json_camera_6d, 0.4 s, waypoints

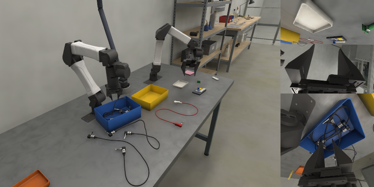R -141 27 1000, 5 92 40, 98 -12 14, 29. L 379 -145 1376, -4 92 -38, 100 3 -2, 75. Camera 1474, -1 -88 -48
{"right": {"position": [-0.141, 0.027, 1.000], "rotation": [-0.177, -0.384, 0.906, 0.983, -0.117, 0.142], "gripper": 0.029}, "left": {"position": [0.379, -0.145, 1.376], "rotation": [0.009, 0.382, 0.924, 0.999, 0.032, -0.023], "gripper": 0.075}}

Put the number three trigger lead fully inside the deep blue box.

{"right": {"position": [-0.140, 0.029, 1.005], "rotation": [0.057, -0.391, 0.919, 0.998, 0.000, -0.061], "gripper": 0.029}, "left": {"position": [0.379, -0.145, 1.376], "rotation": [0.008, 0.383, 0.924, 0.999, 0.033, -0.022], "gripper": 0.075}}
